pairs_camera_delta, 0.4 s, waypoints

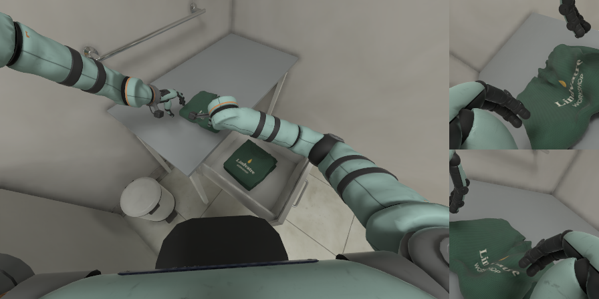R -52 -124 570, -31 33 89, 14 -91 39, 53, tips 12 6 105, 18 73 105, 3 72 105. L -188 -162 594, 6 38 92, -52 80 -30, 51, tips 12 -8 104, 18 -71 105, 3 -71 105. Base. Head -3 52. Camera 730, 1 -50 -86

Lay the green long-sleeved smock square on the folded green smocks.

R: position x=-19 y=+8 z=+48 rotation rx=+0.0 ry=-0.4 rz=+0.3 grip=+1 thumb thumb_x=+0 thumb_y=+0 thumb_z=+0 index index_x=+0 index_y=+0 index_z=+0 middle middle_x=+0 middle_y=+0 middle_z=+0 | L: position x=+9 y=-9 z=+56 rotation rx=+0.1 ry=-4.3 rz=-3.6 grip=+1 thumb thumb_x=+0 thumb_y=+0 thumb_z=+0 index index_x=+0 index_y=+0 index_z=+0 middle middle_x=+0 middle_y=+0 middle_z=+0
